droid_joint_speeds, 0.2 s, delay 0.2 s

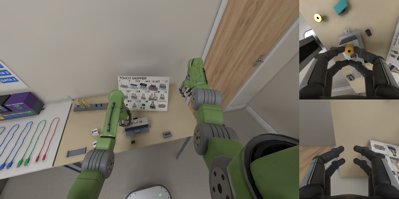R joints 21 56 24 14 142 114 31, 663 -421 201, 1 -1 -100, -1 100 -1, 22, tips 18 -19 146, 18 19 147, -18 19 146, -18 -19 146. L joints -15 9 47 51 57 -137 -133, 547 50 132, -3 -8 -100, 93 -36 0, 17, tips 19 17 146, 18 -17 147, -18 -6 142, -18 5 142. Torso joints 823. Base. Camera 114 -17 819, 66 -14 -74, -21 -98 0

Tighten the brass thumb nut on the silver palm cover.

[0.00, 0.01, -0.01, 0.00, 0.00, 0.00, 0.01, 0.83, 0.000, 0.000, 0.000, 0.000, 0.000, 0.000, 0.000, 0.000, 0.000, 0.000, 0.000, 0.000, 0.00, 0.01, -0.01, 0.00, 0.00, 0.00, -0.01, 0.82, 0.002, 0.008, 0.002, 0.000, -0.012, 0.003, 0.000, -0.015, 0.003, 0.000, 0.014, 0.003, 0.000, 0.000, 0.000, 0.00]
